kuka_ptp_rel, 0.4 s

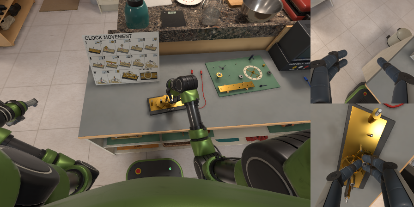R joints -9 -1 112 14 -76 160, 493 -130 63, -5 -1 -100, -86 -50 5, 0, tips 0 -8 146, 12 8 147, -12 6 147. L joints 59 3 132 49 -106 91, 389 536 235, 39 38 -84, 70 -71 0, 67, tips 0 43 145, 12 -41 147, -12 -41 147. Torso joints 637. Base. Camera 95 -3 823, 44 -3 -90, -7 -100 0

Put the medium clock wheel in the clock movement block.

R: GRIP(3.9)
R: SET_thumb({thumb_x 0.0, thumb_y -10.1, thumb_z 1.8})
R: SET_index({index_x 0.0, index_y 9.8, index_z 1.1})
R: SET_middle({middle_x 0.0, middle_y 10.5, middle_z 1.9})
L: GRIP(66.5)
